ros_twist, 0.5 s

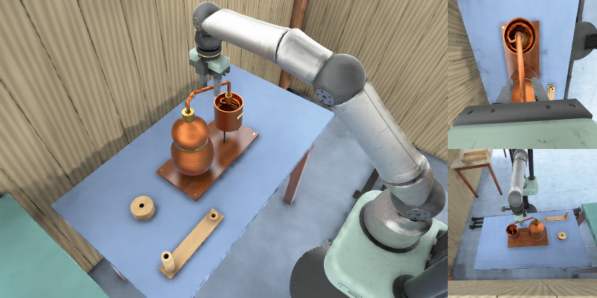R 660 39 1049, 0 -1 -100, -100 -1 0, 40. Camera 178 600 1672, 38 -50 -78, -79 -61 1

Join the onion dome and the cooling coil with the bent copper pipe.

twist: {linear: {x: -0.056, y: -0.003, z: 0.135}, angular: {x: 0.00, y: 0.00, z: -0.01}}
gripper: {position: 0.040}
